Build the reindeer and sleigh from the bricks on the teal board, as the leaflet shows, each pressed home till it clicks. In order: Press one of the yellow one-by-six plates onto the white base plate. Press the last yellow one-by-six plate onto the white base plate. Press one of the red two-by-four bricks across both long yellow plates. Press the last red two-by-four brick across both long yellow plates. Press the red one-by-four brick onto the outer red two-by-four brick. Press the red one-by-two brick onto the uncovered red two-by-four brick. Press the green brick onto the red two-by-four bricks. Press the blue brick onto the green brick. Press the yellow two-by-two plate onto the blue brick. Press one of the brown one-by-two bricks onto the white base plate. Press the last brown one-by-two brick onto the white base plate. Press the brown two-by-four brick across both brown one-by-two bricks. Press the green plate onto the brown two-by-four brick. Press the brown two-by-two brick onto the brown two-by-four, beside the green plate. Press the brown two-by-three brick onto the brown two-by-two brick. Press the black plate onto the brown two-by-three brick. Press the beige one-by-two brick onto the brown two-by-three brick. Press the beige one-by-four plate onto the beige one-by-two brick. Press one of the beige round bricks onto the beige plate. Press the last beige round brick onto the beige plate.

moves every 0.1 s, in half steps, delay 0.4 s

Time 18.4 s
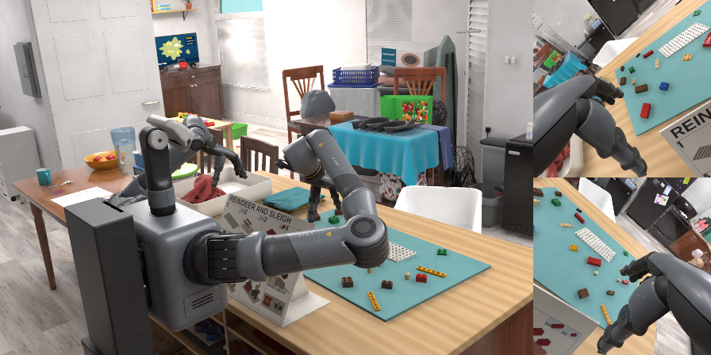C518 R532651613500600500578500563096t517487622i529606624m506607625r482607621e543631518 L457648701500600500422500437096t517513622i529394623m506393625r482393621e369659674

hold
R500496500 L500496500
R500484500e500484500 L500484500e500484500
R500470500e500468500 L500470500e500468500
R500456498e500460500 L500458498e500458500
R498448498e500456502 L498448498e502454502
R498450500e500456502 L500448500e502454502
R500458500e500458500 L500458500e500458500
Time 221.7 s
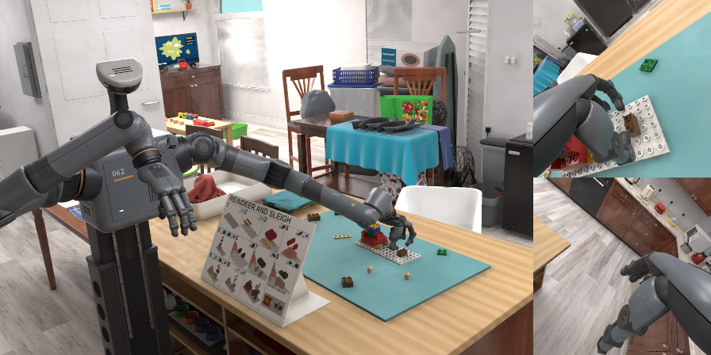C518 R440622542500600501563500422096t517487622i529606623m506607625r482607621e345602531 L597709679499600500426499432025t516483609i526426610m506456566r487458559e496643704

L464478597500514500500m500500502
L462484597500514502500
L462488597500514502500
L462492599500514500500
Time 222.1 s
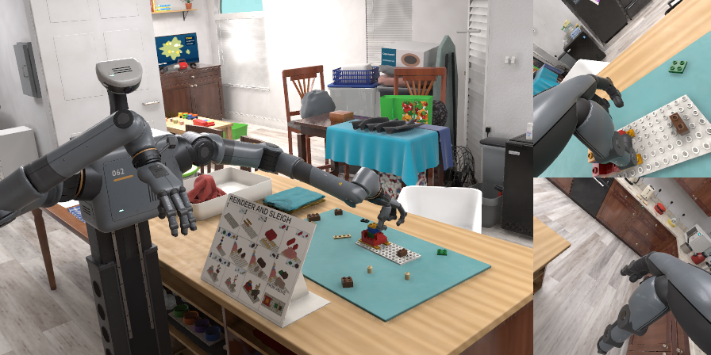C518 R440622543500600501563500422096t517487622i529606623m506607625r482607621e345602531 L590699698499600500420499440028t517484608i527423609m506456573r487460566e487632724

L464494601502514500500
L462496601502514500500
L462500601500514500500e443516531
L462504601500514500500e440538522
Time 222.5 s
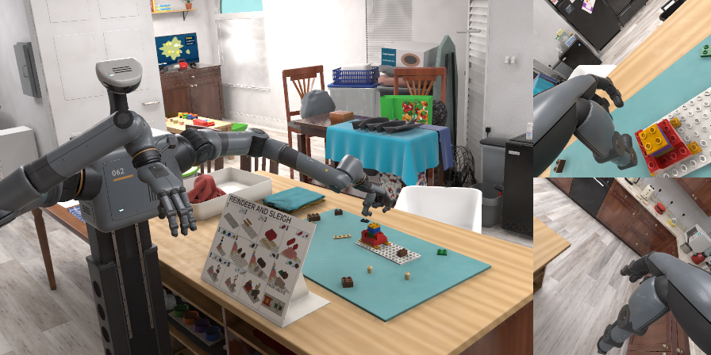C518 R440622542500600501563500422096t517487622i529606623m506607625r482607621e344602531 L581695719499600499414499449028t517484607i527423609m506456575r487460566e474626737

L462510601500512500500e445550513
L462514599500512502500e457534508
L462518597500514502500e468526503
L463522595502514500500e478516504
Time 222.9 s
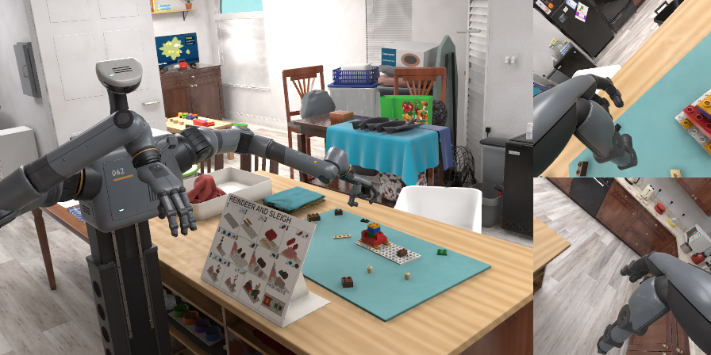C518 R440622542500600501563500422096t517487622i529606623m506607625r482607621e344602531 L574695738499600500409499458028t517484607i527423609m506456575r487460566e464626743

L465528591502514500500e486506503
L465534587500512500500
L473538570500510500500
L481542552502510500500
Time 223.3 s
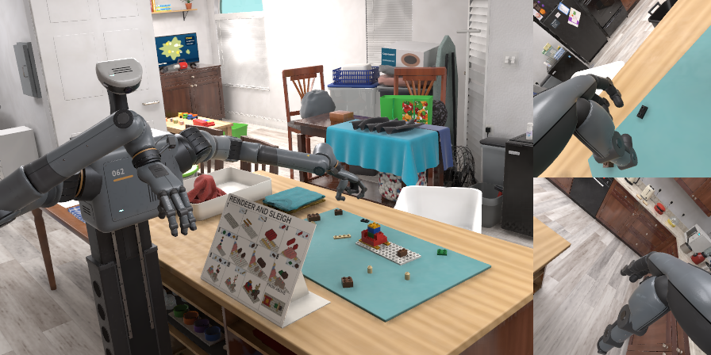C518 R440622543500600500563500422096t517487622i529606623m506607625r482607621e344602531 L565698763499600499405499469028t517484607i527423609m506456575r487460566e453635745

L489538531
L495530514500504500500
L498516504
L498504500
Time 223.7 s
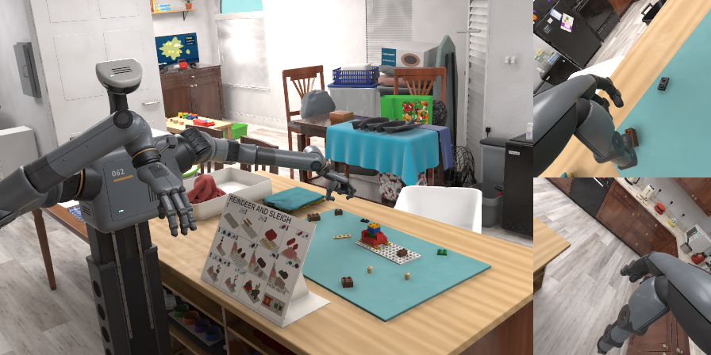C518 R439622543500600500563500422096t517487622i529606623m506607625r482607621e345602531 L558706780499600500403499477028t517484607i527423609m506456575r487460566e454637744

hold
hold
L502520500502502500500
L504538500502504498500
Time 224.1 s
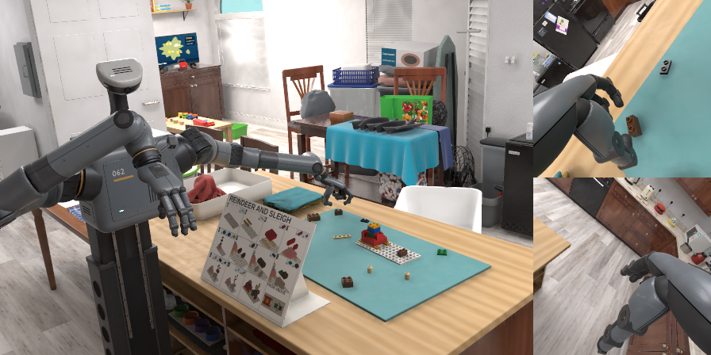C518 R440622542500600500563500422096t517487622i529606623m506607625r482607621e345602531 L557711783499600500402499480028t517484607i527423609m506456575r487460566e455639743

L504538500
L502532500
L500518498
hold
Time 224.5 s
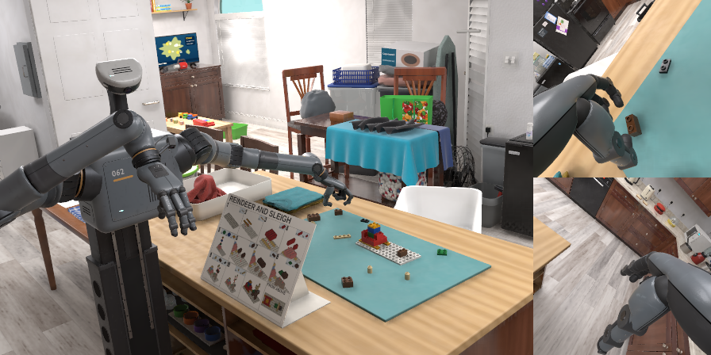C518 R439622542500600500563500422096t517487622i529606623m506607625r482607621e345602531 L557713783499600500402499481028t517484607i527423609m506456575r487460566e456640742

L498500500
hold
hold
Le505480507
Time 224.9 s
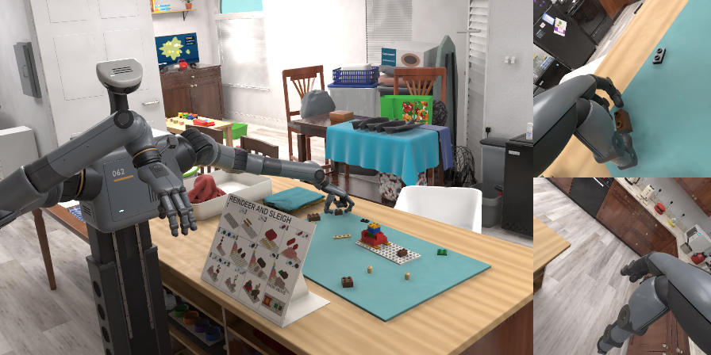C518 R440622543500600500563500422096t517487622i529606623m506607625r482607621e345602531 L558720783500600501402500482028t517484607i527423609m506456575r487460566e459644740

L500498500e513462515
Le511458513
L500498500e517462510
Le520464506
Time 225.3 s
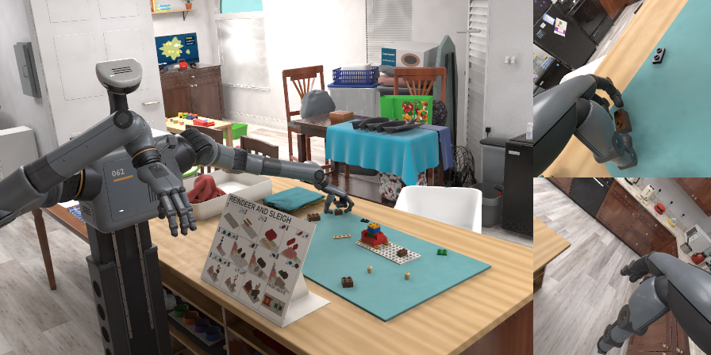C518 R440622542500600500563500422096t517487622i529606623m506607625r482607621e345602531 L558720783500600501402500482028t517484607i527423609m506456575r487460566e459642740

hold
hold
hold
hold
